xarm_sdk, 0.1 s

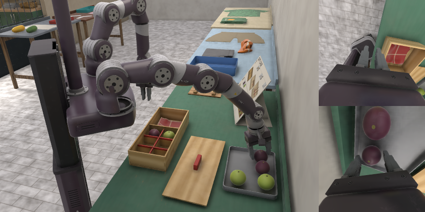R 645 -251 52, 24 -3 -97, -95 20 -24, 64. L 300 309 140, 0 0 -100, 80 -60 0, 22. Base. Camera -51 -1064 809, 26 85 -46, 95 -32 -4
right.set_servo_cartesian([645.1, -251.3, 52.3, -165.8, 1.1, -101.7])
right.set_gripper_position(582)
left.set_servo_cartesian([300.2, 309.3, 140.2, -179.8, 0.1, 52.9])
left.set_gripper_position(196)
base.move(0.0, 0.0, 0.0)

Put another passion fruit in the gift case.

right.set_servo_cartesian([645.5, -252.0, 51.8, -166.0, 1.0, -101.7])
right.set_gripper_position(555)
left.set_servo_cartesian([300.0, 309.5, 140.1, -179.8, 0.2, 52.9])
base.move(0.0, -0.1, 0.0)
